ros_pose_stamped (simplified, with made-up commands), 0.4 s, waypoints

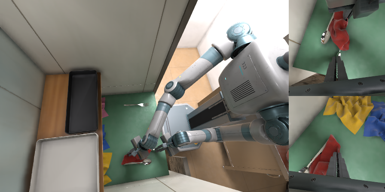R 668 235 822, 40 16 -90, 38 -93 0, 4. L 482 235 824, 38 14 -91, 34 -94 0, 5. Base. Camera 696 257 1850, -16 -38 -91, -98 13 12
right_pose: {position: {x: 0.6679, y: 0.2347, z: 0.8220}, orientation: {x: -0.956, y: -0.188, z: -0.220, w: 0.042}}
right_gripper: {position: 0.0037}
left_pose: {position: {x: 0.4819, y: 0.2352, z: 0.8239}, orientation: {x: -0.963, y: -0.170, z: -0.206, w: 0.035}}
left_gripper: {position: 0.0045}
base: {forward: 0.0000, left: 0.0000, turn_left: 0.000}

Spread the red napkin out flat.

right_pose: {position: {x: 0.6698, y: 0.2342, z: 0.8247}, orientation: {x: -0.956, y: -0.183, z: -0.224, w: 0.042}}
right_gripper: {position: 0.0055}
left_pose: {position: {x: 0.4816, y: 0.2353, z: 0.8208}, orientation: {x: -0.964, y: -0.168, z: -0.203, w: 0.036}}
left_gripper: {position: 0.0011}
